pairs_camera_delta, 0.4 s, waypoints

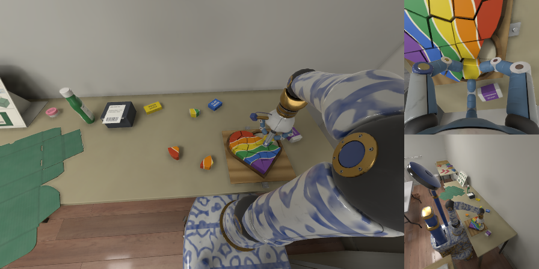R 263 16 591, 0 59 81, 59 -65 48, 34, tips 0 -26 132, 21 12 132, -22 12 132. Base. Camera 535, 0 -59 -81

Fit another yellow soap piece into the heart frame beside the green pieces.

position x=-2 y=+8 z=+5 grip=-15 thumb thumb_x=+0 thumb_y=+9 thumb_z=-5 index index_x=-12 index_y=-6 index_z=-7 middle middle_x=+12 middle_y=-7 middle_z=-7 | base forward=+0 left=+0 turn_left=+0.0
